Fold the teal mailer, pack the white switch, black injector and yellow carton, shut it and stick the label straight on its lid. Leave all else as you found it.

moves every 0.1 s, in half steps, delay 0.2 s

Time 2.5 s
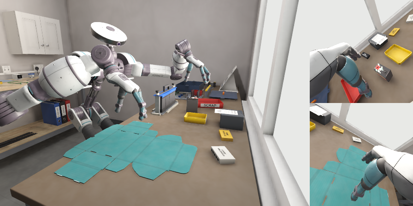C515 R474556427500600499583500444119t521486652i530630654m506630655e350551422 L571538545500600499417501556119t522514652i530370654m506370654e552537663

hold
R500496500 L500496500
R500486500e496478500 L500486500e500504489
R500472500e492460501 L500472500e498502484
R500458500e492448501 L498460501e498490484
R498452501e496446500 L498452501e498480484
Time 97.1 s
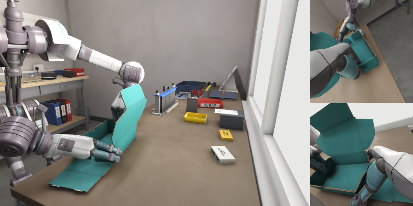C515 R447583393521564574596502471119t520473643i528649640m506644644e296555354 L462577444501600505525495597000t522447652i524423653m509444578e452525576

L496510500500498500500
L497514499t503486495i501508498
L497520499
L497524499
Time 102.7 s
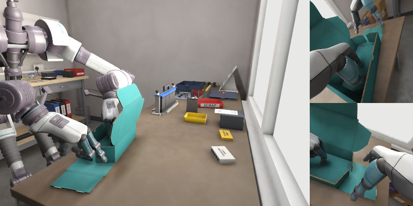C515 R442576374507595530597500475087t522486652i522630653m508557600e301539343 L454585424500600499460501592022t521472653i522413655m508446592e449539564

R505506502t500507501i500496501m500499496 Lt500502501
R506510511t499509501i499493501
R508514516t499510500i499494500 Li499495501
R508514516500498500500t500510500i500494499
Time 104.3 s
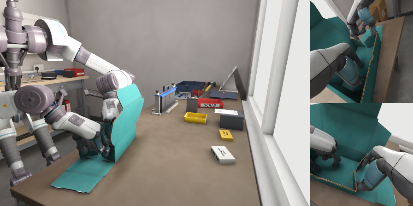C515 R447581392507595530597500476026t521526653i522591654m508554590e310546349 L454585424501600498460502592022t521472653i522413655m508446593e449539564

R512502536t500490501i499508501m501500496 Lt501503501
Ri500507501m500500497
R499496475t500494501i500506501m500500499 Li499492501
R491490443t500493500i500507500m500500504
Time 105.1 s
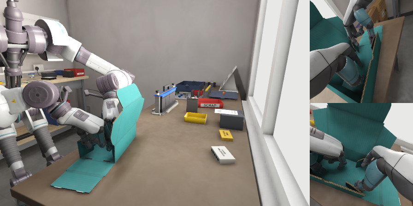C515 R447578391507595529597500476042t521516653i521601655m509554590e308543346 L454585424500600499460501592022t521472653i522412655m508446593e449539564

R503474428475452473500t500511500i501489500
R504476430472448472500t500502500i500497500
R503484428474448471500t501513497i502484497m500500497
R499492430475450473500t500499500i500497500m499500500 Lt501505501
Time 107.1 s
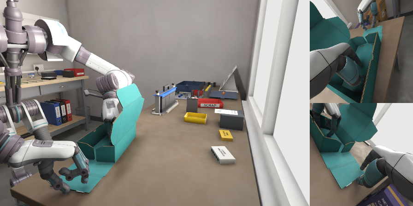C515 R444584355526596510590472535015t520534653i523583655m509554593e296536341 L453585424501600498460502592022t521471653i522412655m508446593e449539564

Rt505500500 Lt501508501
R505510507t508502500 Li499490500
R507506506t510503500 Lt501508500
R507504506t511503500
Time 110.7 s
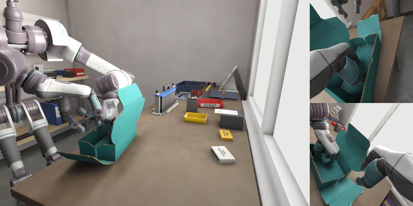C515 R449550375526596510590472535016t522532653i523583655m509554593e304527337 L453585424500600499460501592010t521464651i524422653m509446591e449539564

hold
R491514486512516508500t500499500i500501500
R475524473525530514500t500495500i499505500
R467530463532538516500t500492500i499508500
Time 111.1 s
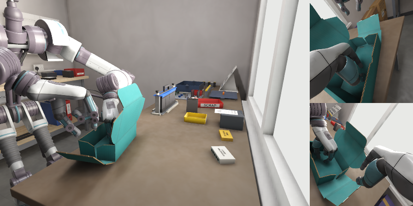C515 R448550371526596510590472535016t521533653i523583655m509554593e302526336 L453585424500600499460501592010t521464651i524422653m509446591e449539564

R468528465531538514500t500492500i499507500
R471532468532540516500
R474538471532538516500t501500500i500499500e460502500
R477550468536530510500t501500500i500501500
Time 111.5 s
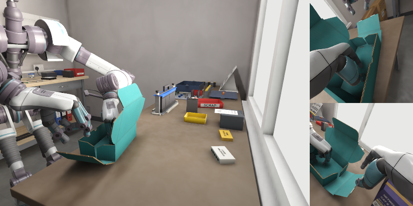C515 R440556366520595525598478504027t521525653i522591655m509554593e292528336 L453585424500600499460501592010t521464651i524422653m509446591e449539564

R477566468542520503500i500501500
R480578471542514499500i500501500
R488580481540510498500i500499500
R499568509529506498500t499500500
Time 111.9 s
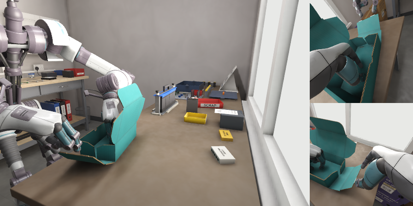C515 R436564361521588543597486482028t522525653i522592655m509554593e286530337 L453585424500600499460501592010t521464651i524422653m509446591e449539564

R509554540519504499500
R513540557510504498500
R513536563506504498500e503522514
R510524565498504494500e499514509
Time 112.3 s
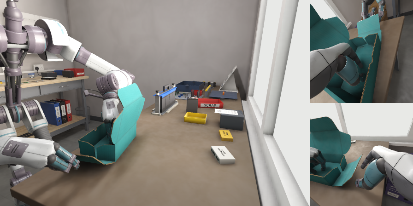C515 R434577363525576560596489474028t521525653i522591655m509554593e283538342 L453585424500600499460501592010t521465651i524422653m509446591e449539564

R508508566490504491500i500501500
R506492560479508489500
R505478552469510486500e486536525
R507468547463512482500t500498500i499502500e486572552
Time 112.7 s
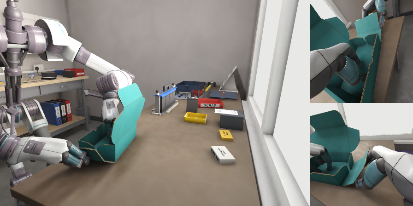C515 R437581378531576557594484471028t521525653i522592655m509554593e282543345 L453585424500600499460501592010t521465651i524422653m509446591e449539564

R504468545456512480500e488602581
R505466541451510478500e493592578
R505472537454500479500i500501500
R509480529459482481500t501499500i500502500
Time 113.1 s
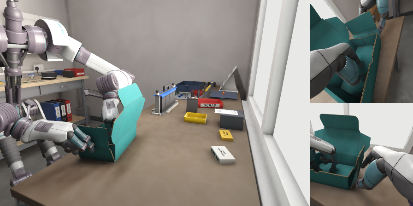C515 R438575386542583535590467470030t521523653i521593655m509554593e280554354 L453585424500600499460501592010t521465651i524422653m509446591e449539564

R510488522467464487500t502499500i500501500
R512496515475452490500
R512502508481450494500t502500500i500499500e525402424
R511502507486452497500e531420441
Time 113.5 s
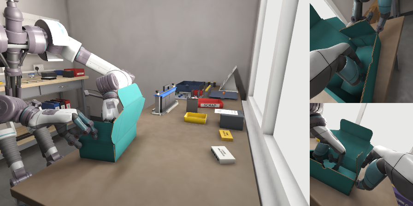C515 R439570392551585515586449492033t520522653i521595655m509554593e280557355 L453585424500600499460501592010t521465651i524422653m509446591e449539564

R512504508488456502500t500501500e541426450
R515506505490458508500t500512498i501488498m500500498e551434459
R517504504489458511500t501522496i503478496m500499496e558468482
R517508506488452513500t502527494i504473494e566496500
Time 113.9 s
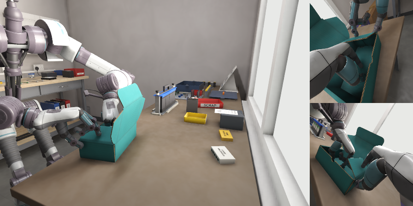C515 R441570394547586521581449529032t522522653i521595655m509554593e288536341 L453585424500600499460501592010t521465651i524422653m509446591e449539564

R518508508486446514500t502520495i503480495m500500496
R522506509486442514500t504517496m500500496
R523510510484442515500t504519495i502489497m500500496
R523512510480444514500t503517496i501493499m500500496
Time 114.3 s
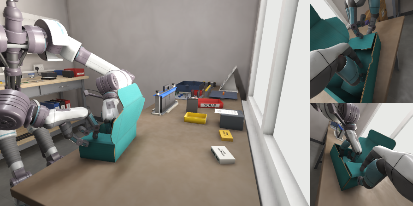C515 R443571394532591526569459560005t520537651i525572650m509554588e303535341 L453585424501600499460501592011t521465651i524422653m509446591e449539564

R523516510478444515500t502512498i500499501m500500496
R523520510478444515500t501507499i499505502m500500496
R525522510480446514500t501506499i499507502m500501497e612472524
R519526506483464511500
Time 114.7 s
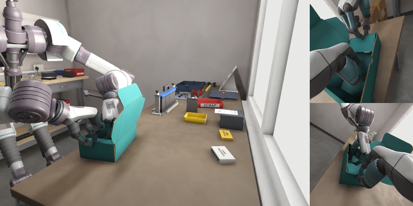C515 R445572394514597522543474587003t522538651i525568650m509554582e324532343 L453585424501600499460501592011t521465651i524422653m509446591e449539564

R513528499488484507500i500499500m500502499
R503530492493498505500t498512497i500494499m500501501
R498526488i501492499m500500502
R498526488497502503500t499511498i501492498
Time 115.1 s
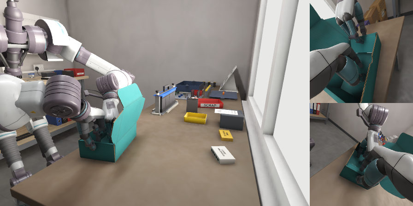C515 R447575394504599514524485596008t523536652i525574652m509555580e334528345 L453585424500600499460501592011t521465651i524421653m509446591e449539564

Rt500510498i501490497
R503516497498500501500t501509498i502489496m500500501
Rt501510498i502487496
Rt501511497i502486495
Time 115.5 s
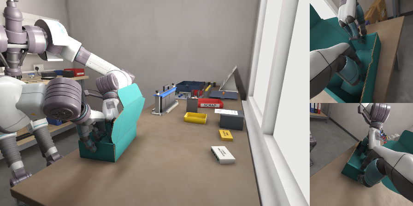C515 R446577393503599513525487596002t521542651i524573652m509555582e334529345 L453585424500600499460501592011t521465651i524421653m509446591e449539564

R500514496t501512497i503485495m500500499
R500512496t501513497i503484495
R502508495t501514496i503483494
R501506497
R501504497t501517494i503479492m500501499
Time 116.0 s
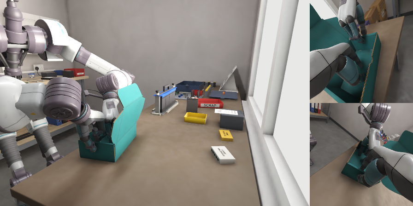C515 R446577393504599513524487596001t522542652i525573653m509555581e333529345 L453585424500600499460501592011t521465651i524421653m509446591e449539564

R502502495
R502500495t502519494i504478491m500501499
Rt502521493i504477490m500500499
hold
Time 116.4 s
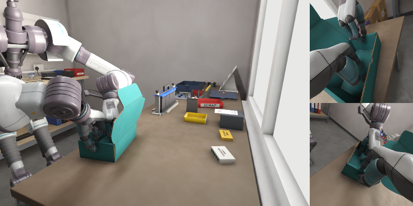C515 R446576393503599513524487596001t521542652i524572653m509556580e333529345 L453585424500600499460501592011t521465651i524421653m509446591e449539564

hold
R501496497
R501490497
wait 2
Rt502522492i505477490m500500499
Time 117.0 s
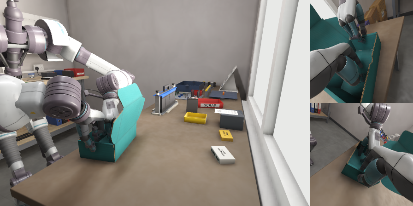C515 R446576393503599512525487596001t521542652i525571652m509556580e333528345 L453585424500600499461501592011t521465651i524421653m509446591e449539564

hold
hold
Rt501523492
R501502497500500500500t501525491i489481491
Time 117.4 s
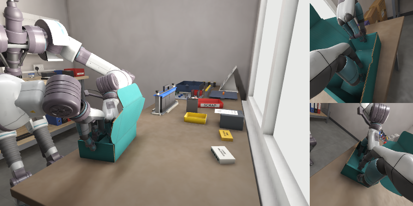C515 R447575393504599513525487596000t523541653i539568652m509556579e333528345 L453585424500600499461501592011t521465651i524421653m509446591e449539564

hold
Rt503524492i492479490
hold
Rt507523492
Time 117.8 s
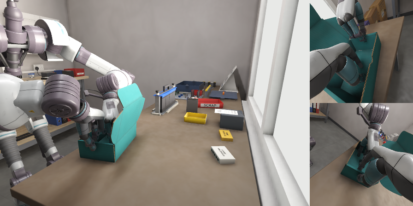C515 R446575393504599513526487596000t520542652i530569653m509556579e333528345 L453585424500600499461501592011t521465651i524421653m509446591e449539564

hold
hold
R504502499
Rt507524492
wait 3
Rt508524492i499478490
hold
